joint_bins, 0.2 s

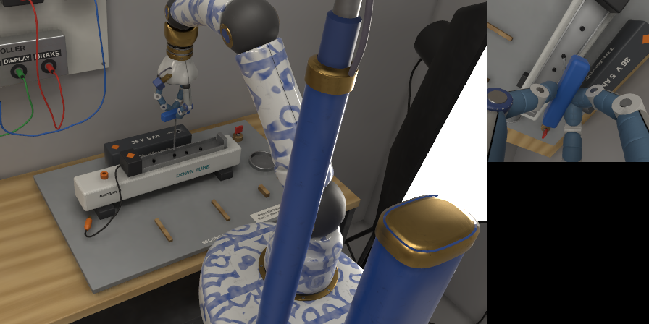R joints -29 28 -32 92 18 64 -14, 543 50 1065, 1 2 -100, 99 11 1, 9, tips 0 -18 145, 6 8 142, -3 8 141. Torso joints 581. Base. Camera -475 548 1797, 65 -46 -61, -50 -86 11

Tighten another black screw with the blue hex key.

143 125 150 125 116 130 46 65 128 128 128 128 128 128 128 128 128 128 128 128 128
